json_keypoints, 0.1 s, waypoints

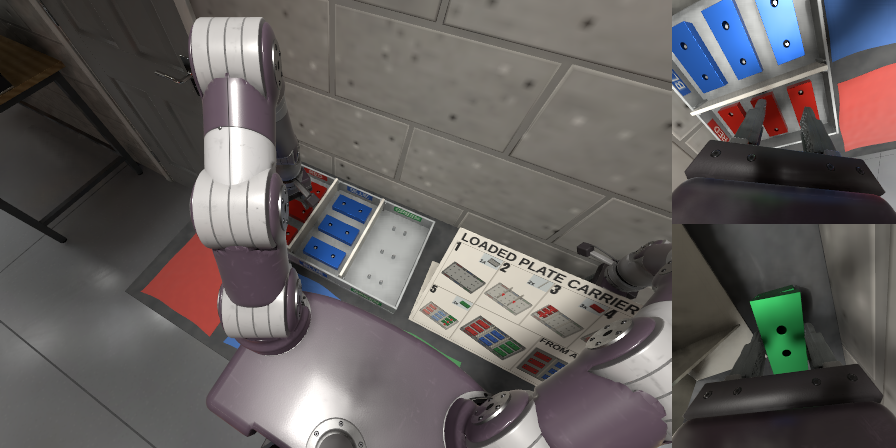R 508 -412 60, 0 0 -100, 98 -22 0, 54. L 340 342 146, 1 0 -100, -86 50 -1, 50. Base. Camera 2 32 819, 44 24 -86, 48 -88 0
{"right": {"points": [507.8, -412.1, 179.5, 471.8, -404.0, 59.5, 543.8, -420.0, 59.5]}, "left": {"points": [339.4, 341.7, 265.8, 310.4, 359.3, 145.5, 370.4, 324.3, 146.0]}, "base": [0.0, 0.0, 0.000]}

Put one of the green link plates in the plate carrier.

{"right": {"points": [506.2, -408.1, 204.4, 474.7, -401.1, 84.5, 536.9, -414.4, 84.3]}, "left": {"points": [340.9, 343.1, 264.8, 311.1, 359.9, 144.7, 371.4, 325.3, 145.0]}, "base": [-0.1, -0.7, 0.000]}
